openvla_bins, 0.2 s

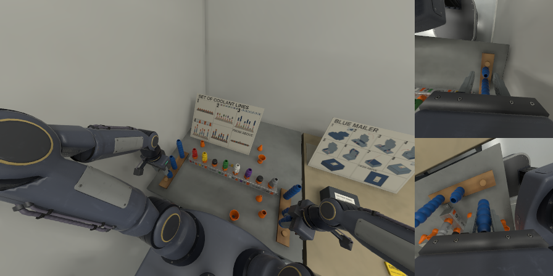R 302 315 527, -15 55 82, -62 59 -51, 29. L -216 153 650, 0 66 75, -92 -30 26, 42. Base. Camera 741, 0 -66 -75

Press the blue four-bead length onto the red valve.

103 102 135 128 128 128 0 128 128 128 128 128 128 98 128 128 128
